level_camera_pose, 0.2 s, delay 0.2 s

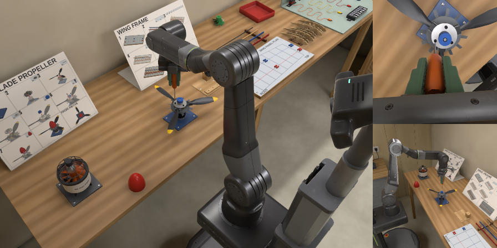R -46 855 987, 0 100 0, 100 0 -7, 20. Base. Camera 1068, 0 75 67, 100 0 0
R488714497500600500600500493020 B500500500

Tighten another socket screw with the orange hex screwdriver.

R489715497500600500592500540000
